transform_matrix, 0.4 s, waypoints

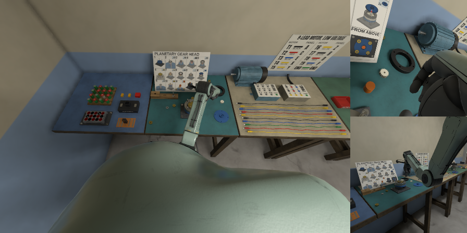R 550 -424 995, 1 -4 -100, 44 -90 4, 20, tips 22 29 129, 23 84 130, 8 53 90, -14 48 80. Base. Camera 94 -23 1712, 48 -17 -86, -33 -94 0
matrix: 0.899 0.437 0.011 0.550 0.437 -0.899 -0.037 -0.424 -0.006 0.038 -0.999 0.995; gripper: 0.020; thumb: 0.022 0.029 0.129; index: 0.023 0.084 0.130; middle: 0.008 0.053 0.090; ring: -0.014 0.048 0.080
base: 0.000 0.000 0.000

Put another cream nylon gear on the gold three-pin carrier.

matrix: 0.878 0.477 0.018 0.554 0.478 -0.878 -0.033 -0.571 0.000 0.038 -0.999 0.939; index: 0.022 0.084 0.130
